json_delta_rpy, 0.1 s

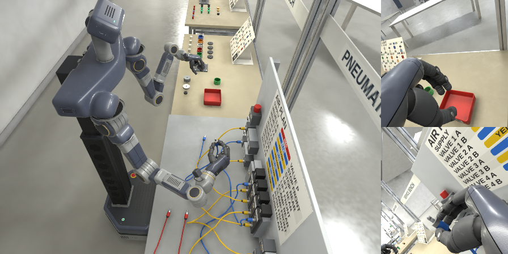R 501 -199 1183, -15 99 0, 95 14 27, 9, tips 15 36 123, 23 60 124, 5 60 124, -10 43 56, -22 42 51. L 411 453 1103, 32 -8 -94, -78 -60 -21, 27, tips 15 -26 124, 23 -68 125, 6 -68 126, -10 -41 66, -22 -39 60. Base. Camera 405 -842 1981, -2 68 -74, 100 5 2

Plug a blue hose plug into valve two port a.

{"right": {"position": {"x": 3.2, "y": 0.2, "z": -1.3}, "rotation": {"roll": -0.9, "pitch": 2.6, "yaw": -2.8}, "grip": 0.00}}
